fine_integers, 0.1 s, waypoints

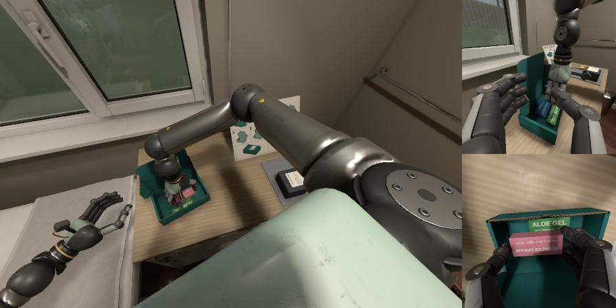R 479 -6 111, 1 0 -100, -3 100 0, 79, tips 0 -52 145, 23 43 147, 0 44 147, -23 40 146. L 472 178 256, 46 -88 -8, -89 -46 -7, 38, tips 0 29 145, 23 -28 147, 0 -27 146, -23 -27 147. Base. Head -30 52. Camera 120 -36 778, 53 -31 -79, -50 -87 0
47931,-640,11051,-470,31324,0,7916,0,-5250,14498,2303,4300,14676,0,4436,14688,-2303,4013,14646,47164,17796,25584,16070,-10549,15495,3827,0,2905,14495,2303,-2758,14684,0,-2693,14626,-2303,-2708,14677,0,0,0,-5220,9084

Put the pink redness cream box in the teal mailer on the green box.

48066,1530,7766,-473,31329,-15,6476,0,-4221,14512,2303,3650,14655,0,3685,14666,-2303,3593,14619,47191,17818,25560,16067,-10542,15494,3799,0,2919,14511,2303,-2781,14612,0,-2700,14621,-2303,-2701,14670,14,-98,4,-5127,9079
